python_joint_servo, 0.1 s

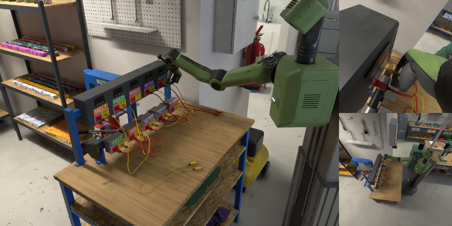R joints 50 41 61 -105 98, 552 -591 213, 34 3 -94, -52 -82 -22, 1, tips 18 35 107, 19 56 108, 6 46 62, -10 44 55. Torso joints 793. Base. Camera 494 965 855, 4 -88 -47, -100 -2 -3
arm.servo_j([0.877, 0.722, 1.058, -1.840, 1.710])
arm.gripper.move(0.001)
arm.move_thumb(0.018, 0.035, 0.107)
arm.move_index(0.019, 0.056, 0.108)
arm.move_middle(0.006, 0.046, 0.062)
arm.move_ring(-0.010, 0.044, 0.055)
torso.move(0.793)
base.move(0.000, 0.000, 0.000)

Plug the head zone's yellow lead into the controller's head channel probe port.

arm.servo_j([0.898, 0.720, 1.022, -1.820, 1.704])
arm.gripper.move(0.000)
arm.move_thumb(0.020, 0.046, 0.102)
arm.move_index(0.022, 0.044, 0.100)
arm.move_middle(0.006, 0.046, 0.061)
arm.move_ring(-0.010, 0.043, 0.055)
